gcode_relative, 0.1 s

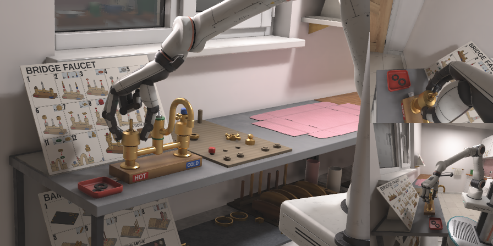R 513 434 119, -1 1 -100, 46 89 1, 40, tips 21 34 177, 34 96 178, 9 94 177, -15 61 80, -31 59 73. Base. Camera -927 921 559, 88 -39 -26, -39 -92 4

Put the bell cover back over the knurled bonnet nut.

G91 G1 X0.1 Y-0.2 Z-0.8 A0.0 B0.0 C0.0 S25.1
M100 (thumb) -0.8 -6.5 1.0
M100 (index) 0.5 3.3 0.9
M100 (middle) 0.0 1.5 0.6
